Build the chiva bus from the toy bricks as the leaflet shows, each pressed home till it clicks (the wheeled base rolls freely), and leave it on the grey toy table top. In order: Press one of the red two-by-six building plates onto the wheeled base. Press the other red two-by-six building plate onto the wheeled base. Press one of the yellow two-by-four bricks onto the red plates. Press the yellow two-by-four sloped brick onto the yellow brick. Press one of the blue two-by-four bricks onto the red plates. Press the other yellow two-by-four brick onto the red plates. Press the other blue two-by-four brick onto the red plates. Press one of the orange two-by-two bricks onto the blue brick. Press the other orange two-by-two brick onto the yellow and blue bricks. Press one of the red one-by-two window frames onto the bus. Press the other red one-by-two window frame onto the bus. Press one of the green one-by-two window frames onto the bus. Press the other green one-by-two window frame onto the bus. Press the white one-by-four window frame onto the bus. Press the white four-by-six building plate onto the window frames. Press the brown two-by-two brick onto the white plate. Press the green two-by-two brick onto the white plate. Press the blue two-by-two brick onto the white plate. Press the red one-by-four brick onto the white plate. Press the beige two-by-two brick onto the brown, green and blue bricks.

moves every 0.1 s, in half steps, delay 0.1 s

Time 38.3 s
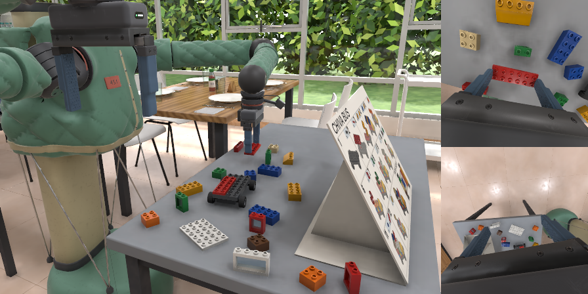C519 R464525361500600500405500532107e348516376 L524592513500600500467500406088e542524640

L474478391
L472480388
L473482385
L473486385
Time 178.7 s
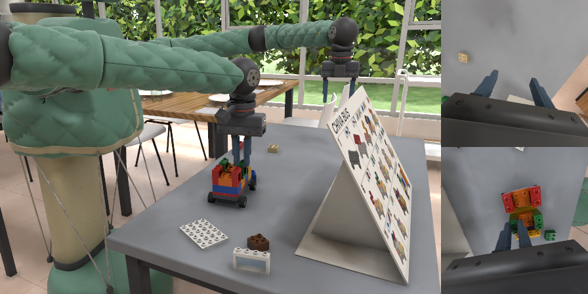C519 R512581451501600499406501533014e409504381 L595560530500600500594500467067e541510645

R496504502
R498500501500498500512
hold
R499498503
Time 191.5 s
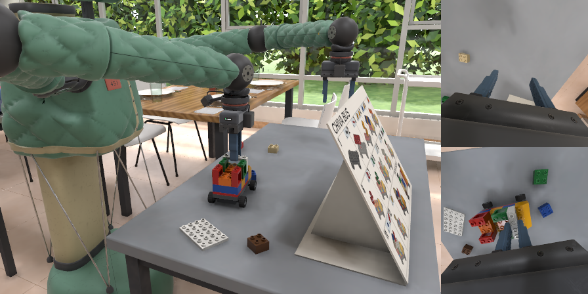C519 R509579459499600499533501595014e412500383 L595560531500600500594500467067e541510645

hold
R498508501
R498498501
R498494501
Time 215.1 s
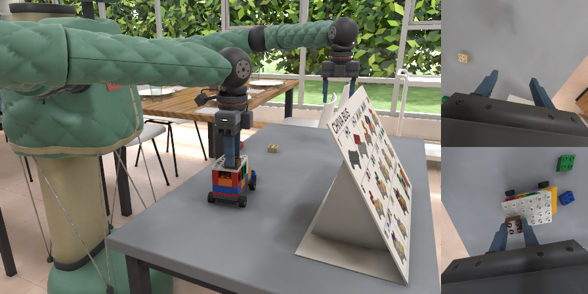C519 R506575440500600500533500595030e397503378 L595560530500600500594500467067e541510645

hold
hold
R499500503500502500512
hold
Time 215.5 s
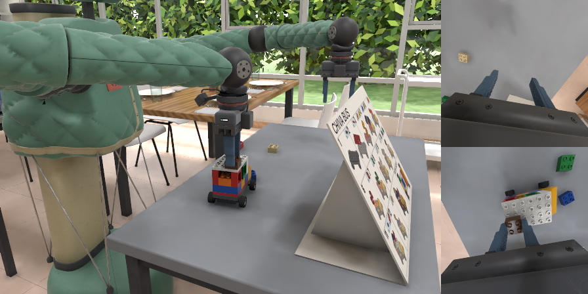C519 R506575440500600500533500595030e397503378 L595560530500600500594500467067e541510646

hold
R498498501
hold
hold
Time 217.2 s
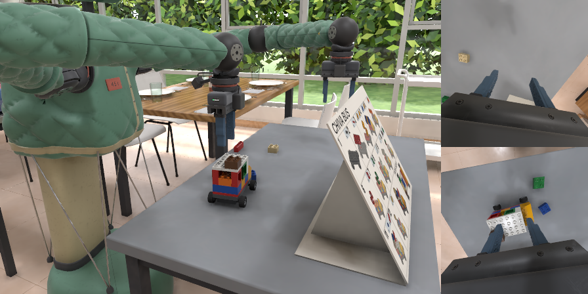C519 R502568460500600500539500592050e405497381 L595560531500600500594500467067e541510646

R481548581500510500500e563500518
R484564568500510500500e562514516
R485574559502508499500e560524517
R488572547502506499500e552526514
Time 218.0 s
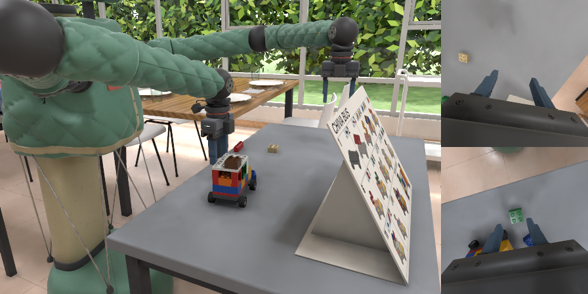C519 R497591484500600500549500587050e424501387 L595560530500600500594500467067e541510646

R498504505500500500500
hold
hold
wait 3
R500502500
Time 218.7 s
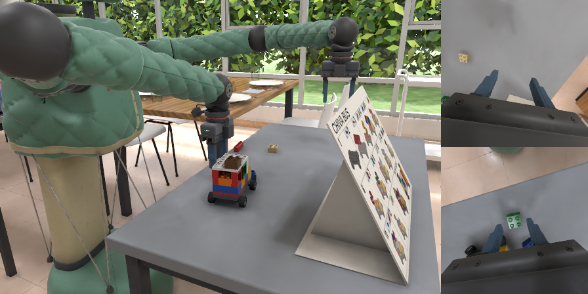C519 R497594485500600500549500587050e426502388 L595560531500600500594500467067e541510646

R502508499
R501516502500502500500
R501520502
R499520503
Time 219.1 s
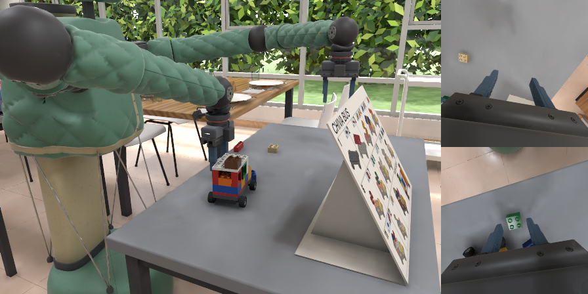C519 R497596485500600500550500587050e426503388 L595560530500600500594500467067e541510646

R499518503
R499512503
R498506501
hold
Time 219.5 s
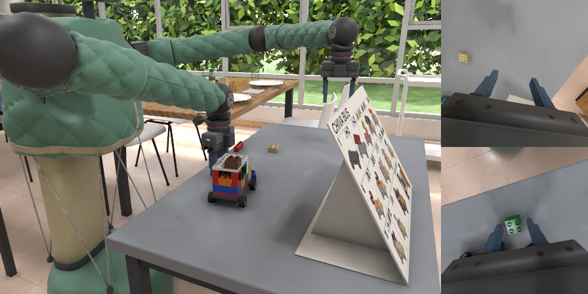C519 R498600485500600500550500587050e427505388 L595560530500600500594500467067e541510646

hold
R499498503500500500470
hold
hold
hold
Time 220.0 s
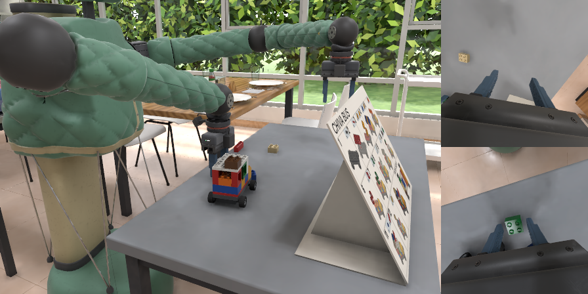C519 R498600485500600500550500587040e427506388 L595560530500600500594500467067e541510646

hold
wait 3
R499486503
R498474501
R500454489500496500500e489478500
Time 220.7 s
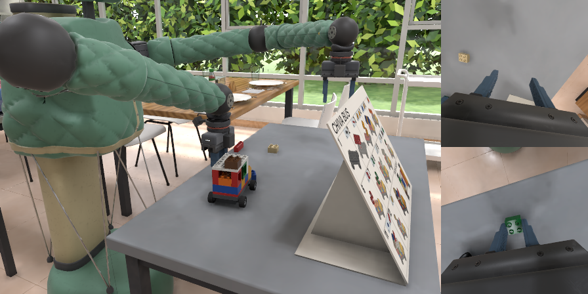C519 R498600485500600500550500587030e427505387 L595560530500600500594500467067e541510646

R499436478500494500500
R500418470500494500500
R500414465498492501500
R501410458498492501500
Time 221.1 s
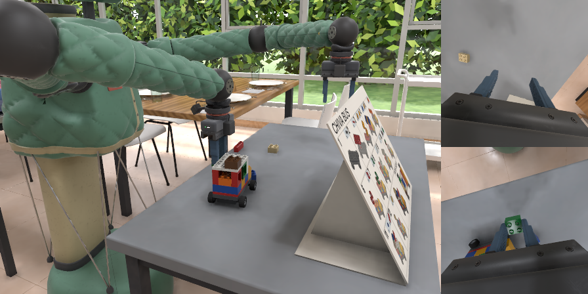C519 R497588480500600500547500588030e420500386 L595560530500600500594500467067e541510646

R500414452500490500500e457482491
R502424440500490500500e448486486
R501442429500492500500e450498487
R501460419498492501500e449512483
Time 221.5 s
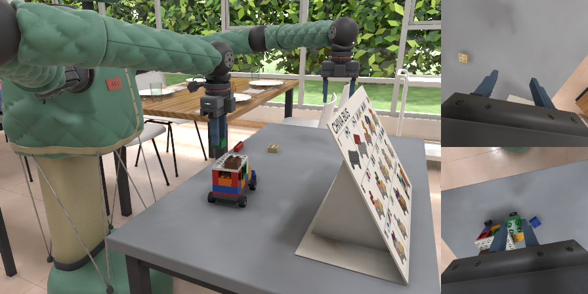C519 R498571470500600500541500591030e409496383 L595560531500600500594500467067e541510646

R503476413500492500500e451518484
R503492418500492500500e459522486
R502500427497492499500e469520490
R500504445497494499500e482514495
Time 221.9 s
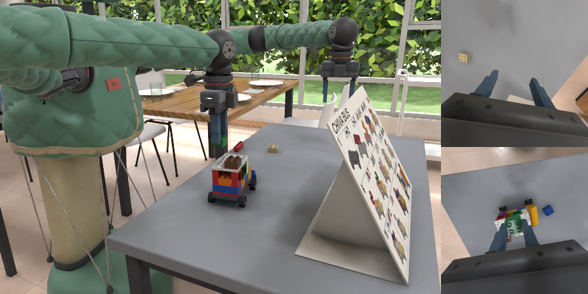C519 R499566452500600501536499593030e396499379 L595560530500600500594500467067e541510646

R500504461
R500500480
hold
hold
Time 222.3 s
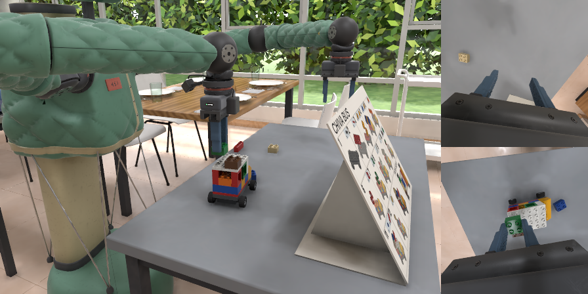C519 R499567443500600500533500594030e391502378 L595560531500600500594500467067e541510646

hold
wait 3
R497500503
R497506503
R497508503
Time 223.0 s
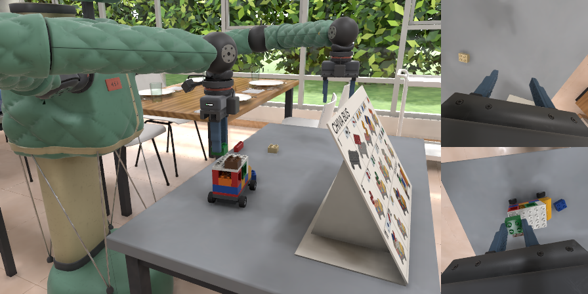C519 R499567443500600500533500594030e391502378 L595560530500600500594500467067e541510646

R499510503
R499510503
R499510503
R499508503
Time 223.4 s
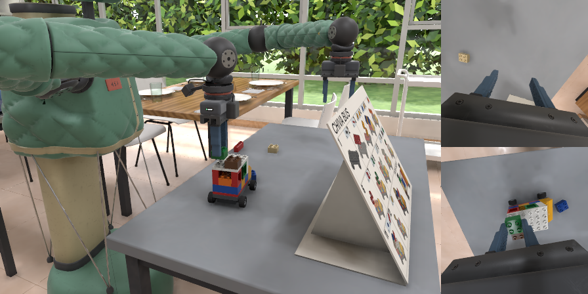C519 R499570443500600500533500594030e391503377 L595560530500600500594500467067e541510646

R499508503
R499508503
R499508503
R499506503
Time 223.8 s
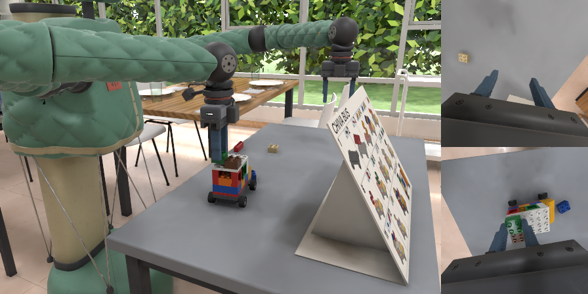C519 R499572443500600500533500594030e392503377 L595560530500600500594500467067e541510646

R498504501
R500500500
R501500502
R501504502
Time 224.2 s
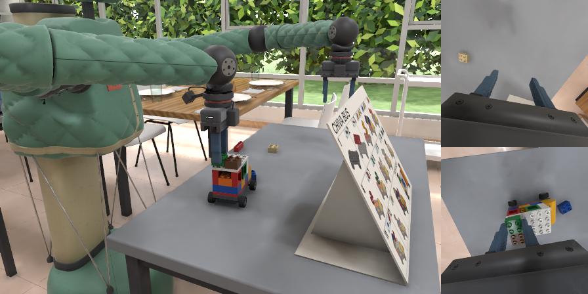C519 R499574443500600500533500594030e392504377 L595560530500600500594500467067e541510646

R499510503
R498514501
R498514501
R498512501
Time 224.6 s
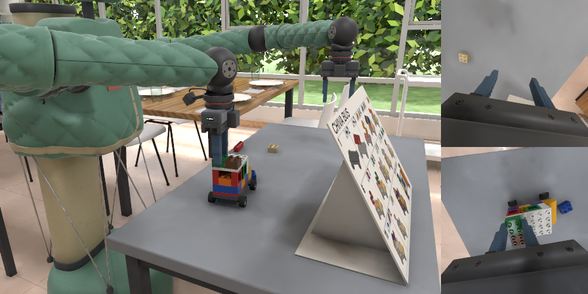C519 R499575443500600500533500594030e392504377 L595560531500600500594500467067e541510646

hold
R498510501
R498506501
R498504501
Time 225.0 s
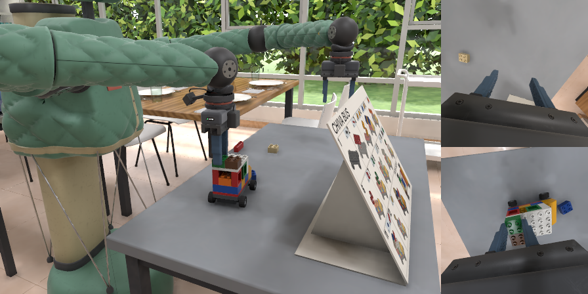C519 R499575443500600500533500594030e392504377 L595560531500600500594500467067e541510645

R499500503
R499500503
hold
hold
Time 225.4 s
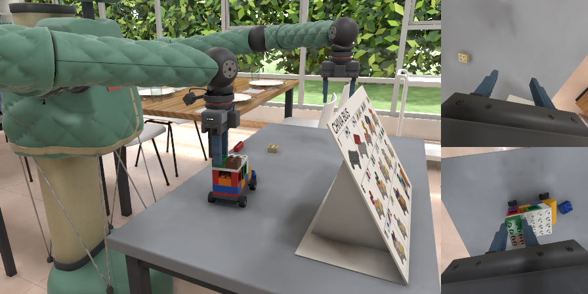C519 R499575443500600500533500594030e392505377 L595560530500600500594500467067e541510646

hold
R498500501500498500512
hold
hold
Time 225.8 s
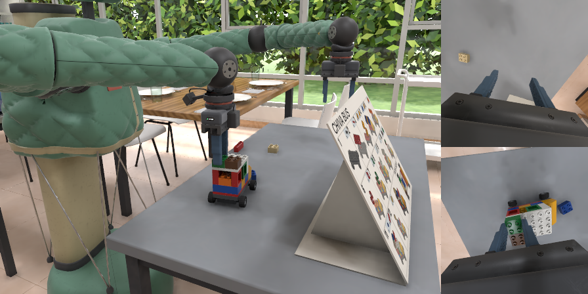C519 R499575443500600500533500594030e392505377 L595560530500600500594500467067e541510646

hold
hold
hold
R499488503
R499478503
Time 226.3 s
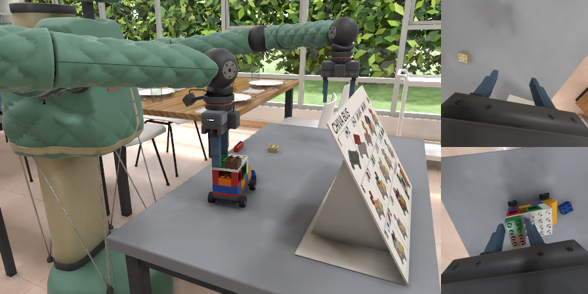C519 R499575443500600500532500595042e392505377 L595560531500600500594500467067e541510646

R499468503e511486504
R501464506500502500508
R508470518500512500500
R515482533500522500500
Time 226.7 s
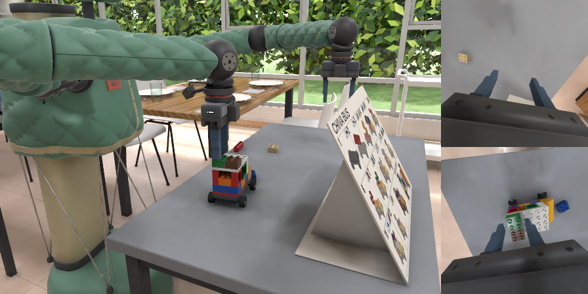C519 R499570443500600500533500594042e392502378 L595560530500600500594500467067e541510646

R521490543500530500500
R525494550500534500500
R528496553500536500500e566476521
R527498556500538500500
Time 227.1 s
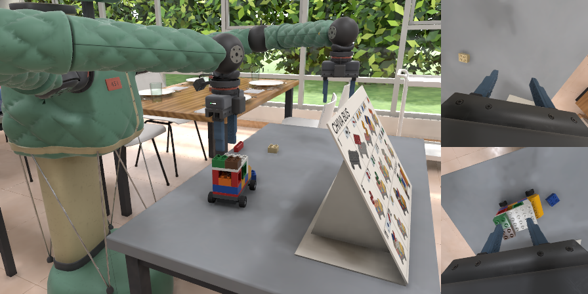C519 R503568451500600500550500586050e400499380 L595560531500600500594500467067e541510646

R527500556498538501500
R527506556500540500500
R528514553500540500500
R527522551500540500500
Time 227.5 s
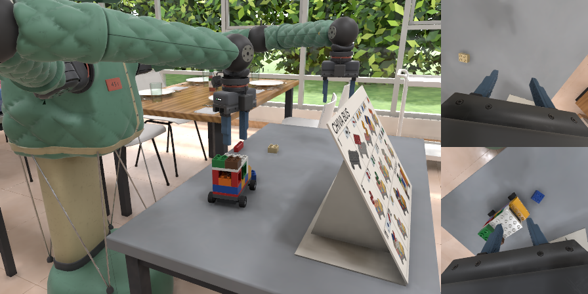C519 R509569462500600500572500569050e412495384 L595560531500600500594500467067e541510646

R523530547500538500500e563496524
R519534542499538498500
R516540537499538498500
R515546533500538500500
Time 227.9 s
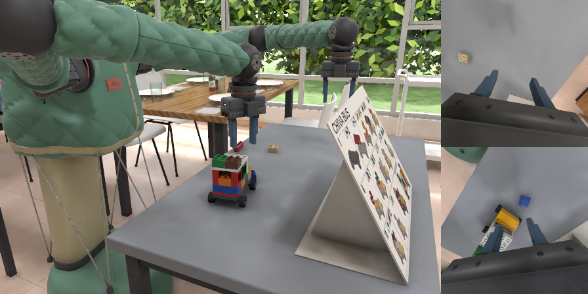C519 R515575471500600500589500546050e423493389 L595560530500600500594500467067e541510646

R513554529500540500500
R513552525499538498500
R509548520499534498500e540518515
R507536515502528499500e533514514
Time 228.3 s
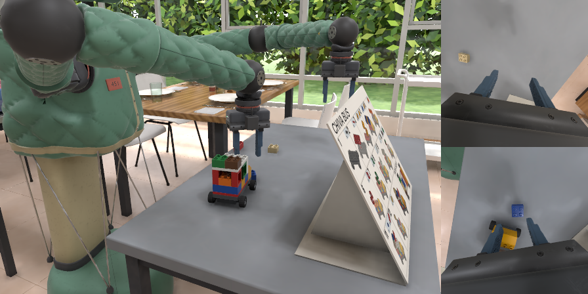C519 R518586477500600499598500520050e432496392 L595560530500600500594500467067e541510646

R502528510500522500500
R501520508500514500500
hold
R499500503
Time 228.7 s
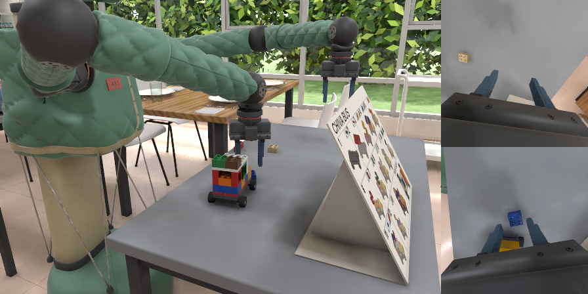C519 R519593479500600500600500504050e436498393 L595560531500600500594500467067e541510646

hold
hold
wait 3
R501502502
R501508502
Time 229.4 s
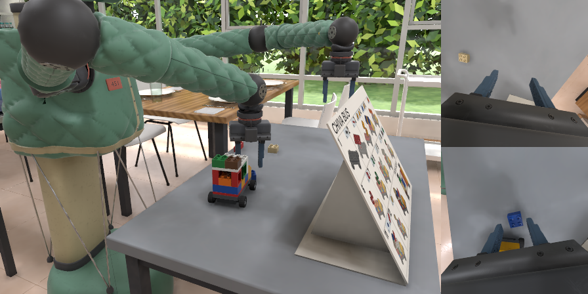C519 R519594479500600500600500503050e436498393 L595560531500600500594500467067e541510646

R501516502
R501520502
R501520502500498500500
R498518501
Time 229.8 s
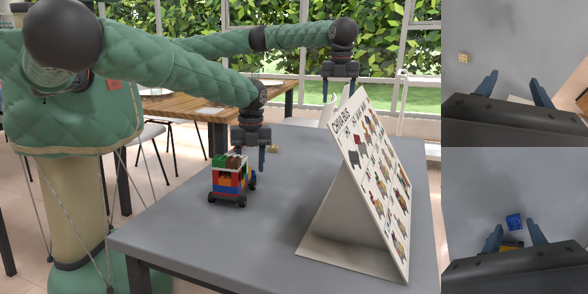C519 R520598479500600500600500503050e437500394 L595560531500600500594500467067e541510646

R498512501
R498506501
hold
hold
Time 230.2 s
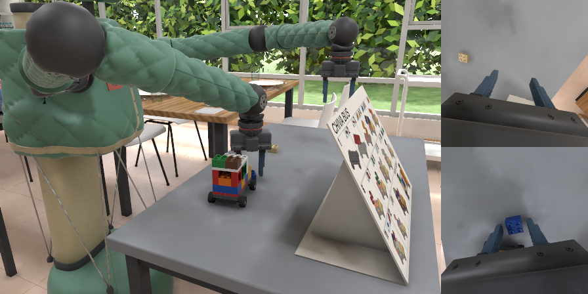C519 R520600479500600500600500504050e438502394 L595560530500600500594500467067e541510646

R499496503500500500470
hold
hold
hold
hold
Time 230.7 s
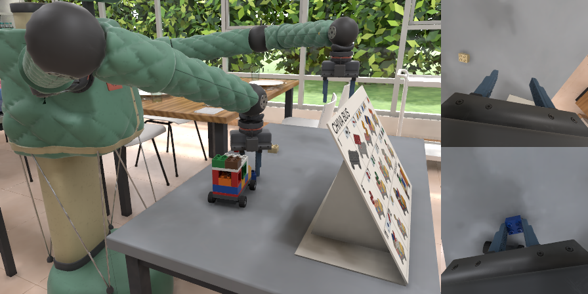C519 R520600479500600500600500504031e438502394 L595560531500600500594500467067e541510646

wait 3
R498488501
R498474501499502498500
R495448494499508498500
R492426486500514500500e481472497
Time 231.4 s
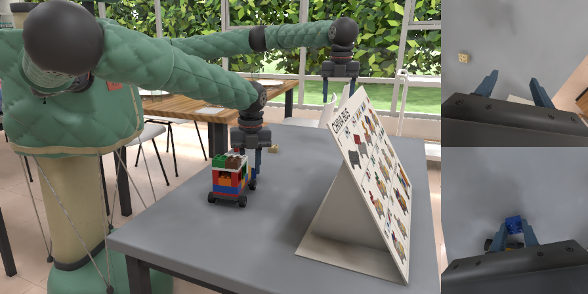C519 R520597479500600500600500503030e437501393 L595560530500600500594500467067e541510646

R487414480501516502500e471466493
R484408474498518501500e465468491
R480412461498520501500e453476484
R475420450500522500500e445484481
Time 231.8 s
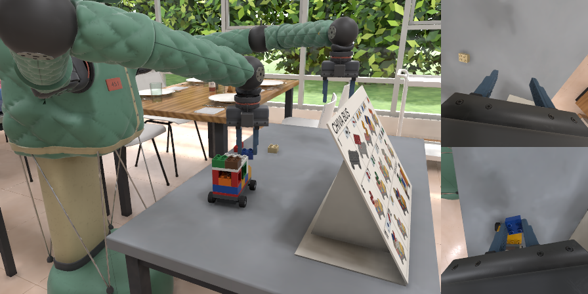C519 R517580474500600500600500491030e429494391 L595560531500600500594500467067e541510646

R467434436500522500500e434494475
R463450427500522500500e431504474
R463468427500520500500e437514476
R467484436498516501500e447516480
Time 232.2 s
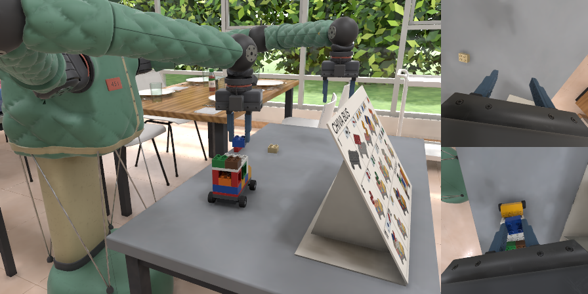C519 R510568460500600500597500475030e413491385 L595559530500600500594500467067e541510646

R473492449498512501500e460516485
R480496465498508501500e476510491
R489498481500504500500
R496498495500502500500
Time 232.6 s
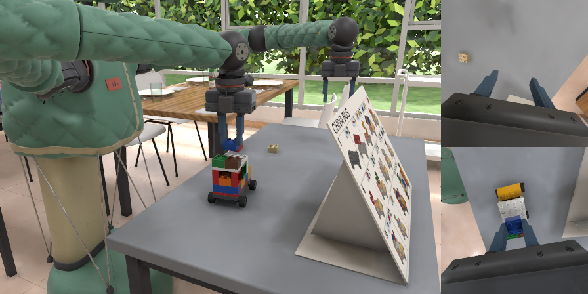C519 R506567450500600500595500467030e401494381 L595560531500600500594500467067e541510646

hold
hold
hold
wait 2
R497500503
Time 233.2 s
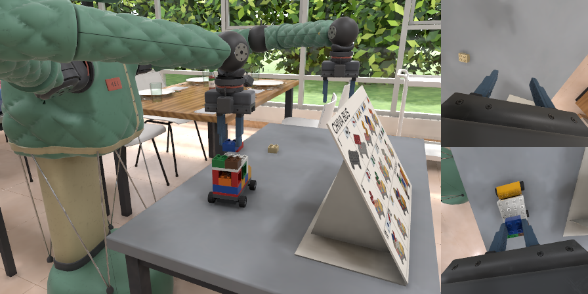C519 R505567449500600500594500467030e400494381 L595560530500600500594500467067e541510646

R498506505500498500500
R498508505
R499508503
R499508503
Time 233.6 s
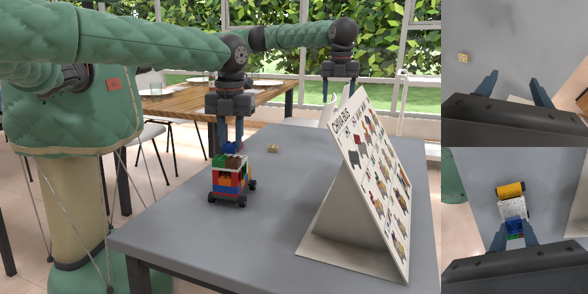C519 R505569450500600500595500468030e401495381 L595560530500600500594500467067e541510646

R499510503
R498510501
R498512501
R498510501
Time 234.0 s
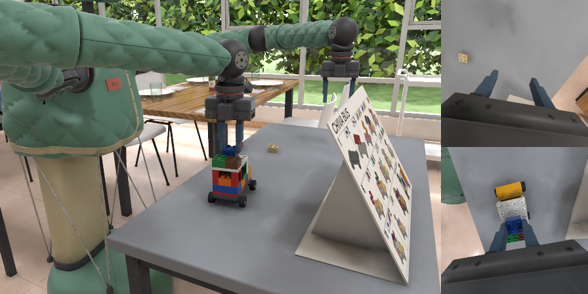C519 R505571450500600500595500468030e401496381 L595560530500600500594500467067e541510646

R498506501
R498504501
R498502501
R500502500
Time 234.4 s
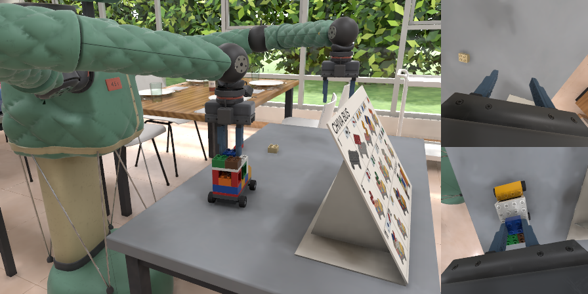C519 R505573450500600500595500468030e401497381 L595560530500600500594500467067e541510646

R501500502
R501504502
R499510503
R499514503
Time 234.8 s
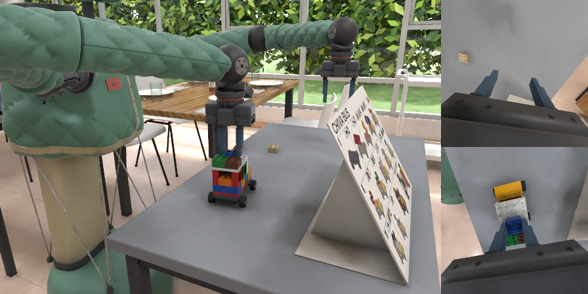C519 R505574449500600500595500468030e402497381 L595559531500600500594500467067e541510646

R499516503
R498512501
hold
R498510501
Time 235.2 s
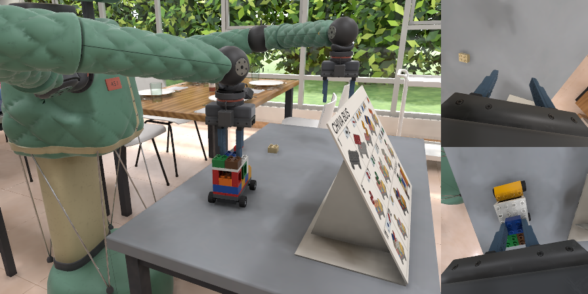C519 R506575450500600500595500468030e402497381 L595560531500600500594500467067e541510646

R498506501
R498502501
R499500503
R499500503
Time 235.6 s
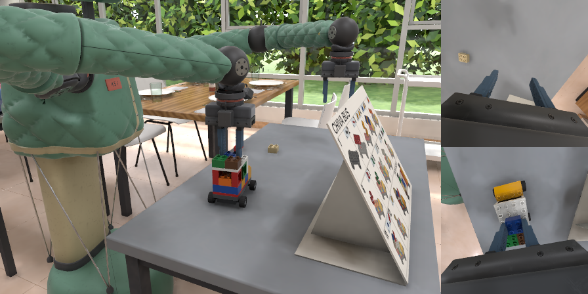C519 R505575449500600500595500468030e402498380 L595560530500600500594500467067e541510645

hold
hold
hold
R499500503500500500512
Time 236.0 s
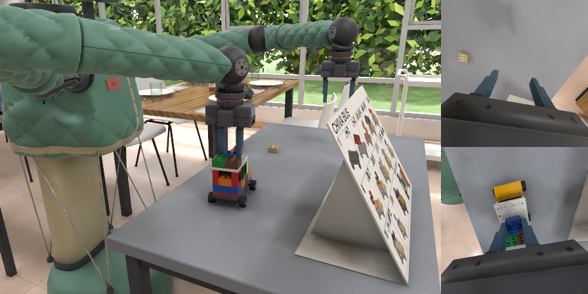C519 R505575449500600500595500468030e402498380 L595560530500600500594500467067e541510646

hold
hold
hold
hold
hold
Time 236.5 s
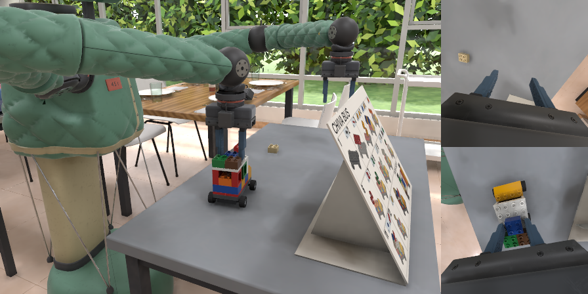C519 R506575449500600500595500468042e402498380 L595560530500600500594500467067e541510646

R498488501
R498480501
R499468503
R499464507500498500540e511486506
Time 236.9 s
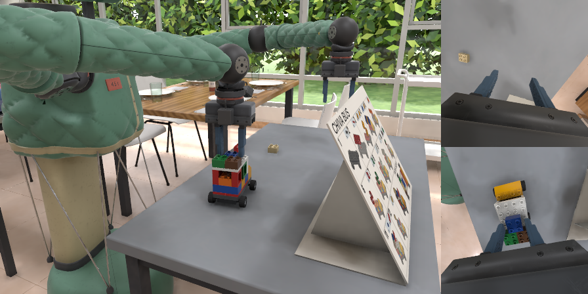C519 R505573449500600500595500468042e401497380 L595560530500600500594500467067e541510646

R501474528498488501500e529480511
R504488553498478501500e546482515
R505500575500470500500e564488522
R506504578500466500500e567490523
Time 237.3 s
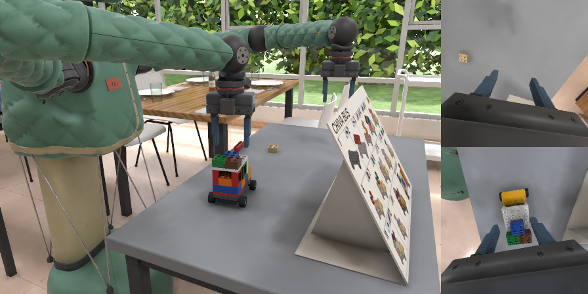C519 R506569456500600500598500478076e404494382 L595560531500600500594500467067e541510646

R505508581500464500500e570492524
R506512587500460500500e576492528
R506514592500460500500e583494533
R506516592500460500500e584496537
